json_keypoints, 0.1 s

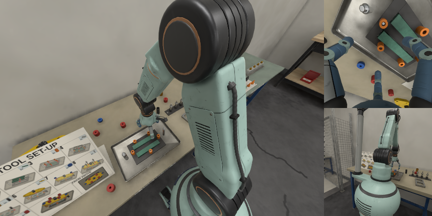R 365 24 94, 2 -1 -100, -19 98 -2, 107, tips 0 -62 147, 53 31 148, -53 31 148. Base. Camera 35 166 694, 53 -37 -77, -57 -82 0
{"arm": {"points": [362.7, 25.8, 214.2, 376.9, -38.0, 95.2, 352.2, 86.6, 93.3], "thumb": [0.0, -61.7, 147.0], "index": [53.1, 30.7, 147.6], "middle": [-53.3, 30.6, 147.6]}, "base": [0.0, 0.0, 0.000]}

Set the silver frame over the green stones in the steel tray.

{"arm": {"points": [353.5, -11.1, 238.9, 368.5, -84.8, 119.8, 341.1, 60.2, 118.0], "thumb": [0.0, -72.0, 147.0], "index": [62.4, 35.7, 146.7], "middle": [-62.6, 35.6, 146.7]}}
